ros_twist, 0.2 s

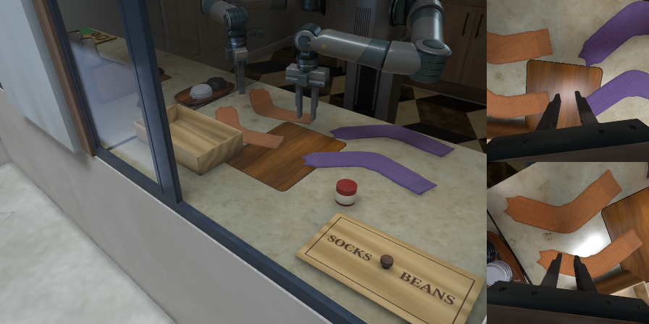R 588 -191 118, 0 0 -100, 56 83 0, 30. L 599 121 107, -1 1 -100, -24 97 1, 36. Base. Camera 1573 797 726, -58 -59 -56, -68 73 -6

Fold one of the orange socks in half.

right_twist: {linear: {x: 0.019, y: -0.144, z: -0.090}, angular: {x: 0.02, y: -0.05, z: -0.28}}
right_gripper: {position: 0.030}
left_twist: {linear: {x: 0.113, y: -0.157, z: -0.068}, angular: {x: 0.00, y: 0.01, z: 0.11}}
left_gripper: {position: 0.036}
cmd_vel: {linear: {x: 0.000, y: 0.000}, angular: {z: 0.00}}
